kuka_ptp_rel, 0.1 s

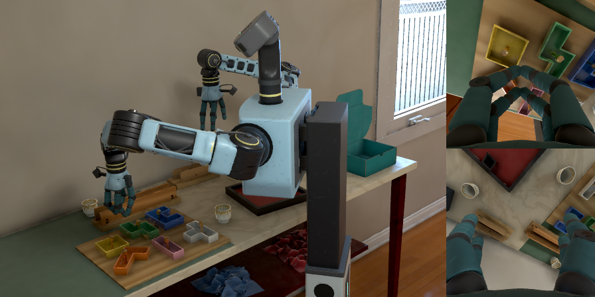R joints 115 85 -90 128 -72 108 136, 337 -319 299, 0 0 -100, 0 100 0, 112, tips 19 -66 131, 19 66 131, -19 66 131, -19 -66 131. L joints 110 20 -124 87 -69 66 -45, 507 91 136, 1 1 -100, -20 -98 -1, 0, tips 19 5 130, 19 -6 130, -19 -6 131, -19 6 132. Torso joints 797. Base. Camera -291 1426 872, 31 -89 -34, -95 -30 -6

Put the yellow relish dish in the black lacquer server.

R: PTP_REL {A1 0.00, A2 -0.06, A3 0.00, A4 -0.01, A5 0.01, A6 0.00, A7 0.05}
L: PTP_REL {A1 -0.70, A2 0.61, A3 -0.65, A4 -0.53, A5 -0.39, A6 -0.63, A7 0.43}
L: SET_thumb({thumb_x 0.0, thumb_y 6.0, thumb_z 1.8})
L: SET_index({index_x 0.0, index_y -6.8, index_z 1.9})
L: SET_middle({middle_x 0.0, middle_y -6.2, middle_z 1.1})
L: SET_ring({ring_x 0.0, ring_y 7.2, ring_z 1.1})
